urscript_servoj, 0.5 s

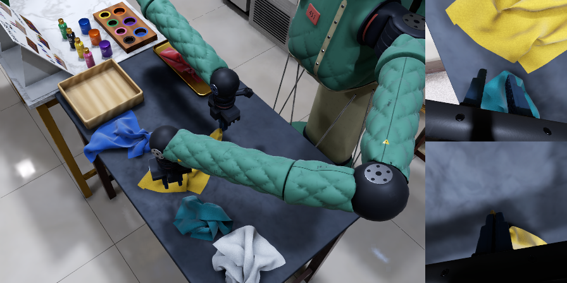R joints 92 27 -105 125 -97 77 -86, 540 32 60, -1 0 -100, -9 100 0, 2. L joints 97 39 -108 101 93 -75 -45, 793 154 87, 0 -1 -100, -96 27 0, 30. Torso joints 629. Base. Camera 992 712 1104, -30 -50 -81, -86 51 0
servoj([1.6116, 0.4681, -1.8393, 2.1850, -1.6902, 1.3446, -1.5074]) # right
rq_move(250) # right
servoj([1.6996, 0.6837, -1.8863, 1.7590, 1.6205, -1.3137, -0.7911]) # left
rq_move(186) # left
set_torso([0.629])
set_base([0.000, 0.000, 0.0000])

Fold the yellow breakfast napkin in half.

rq_move(249) # right
servoj([1.6899, 0.7299, -1.8801, 1.8387, 1.5867, -1.3039, -1.0118]) # left
